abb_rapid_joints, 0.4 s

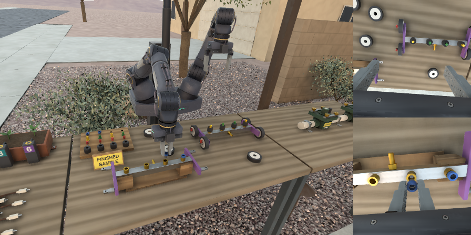R joints -18 65 -41 49 18 73 -8, 649 -202 135, 0 0 -100, -1 100 0, 17. L joints -28 19 1 76 -18 96 29, 430 114 408, 0 0 -100, 0 100 0, 110. Torso joints 592. Base. Camera 1260 -419 641, -82 34 -47, 35 93 6
T_ROB_R: MoveAbsJ [-17.8,64.8,-41.5,48.8,17.5,73.1,-8.4], vmax, fine, tool0;
T_ROB_R: g_MoveTo 17.5;
T_ROB_L: MoveAbsJ [-28.2,18.5,1.0,75.6,-17.8,95.6,28.9], vmax, fine, tool0;
T_ROB_L: g_MoveTo 110.0;
Set_torso [592.1];
Set_base [0.0,0.0,0.0];

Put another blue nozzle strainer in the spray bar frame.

T_ROB_R: MoveAbsJ [-17.4,65.5,-41.2,48.6,17.6,72.5,-8.4], vmax, fine, tool0;
T_ROB_R: g_MoveTo 11.5;
